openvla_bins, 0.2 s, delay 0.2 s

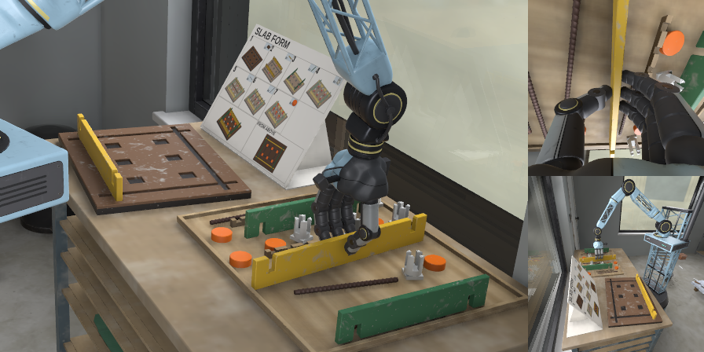R 149 112 1562, -13 87 47, -56 -46 69, 9, tips 0 -18 176, 30 15 178, 0 15 178, -30 15 178. Camera 1556, 6 -92 -39

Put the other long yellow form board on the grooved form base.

128 128 128 128 128 128 0 128 145 117 128 118 123 128 117 123 128 117 123
